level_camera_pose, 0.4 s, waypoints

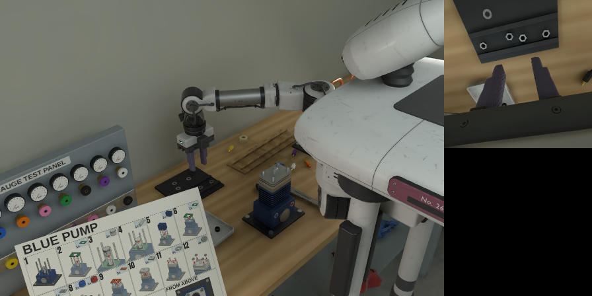R -104 810 1167, 1 100 0, 73 0 68, 37. Base. Camera 1751, -2 54 84, 100 3 0
R474702542501600500573500568037 B500500500

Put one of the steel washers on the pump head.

R451720554500600500573500568023
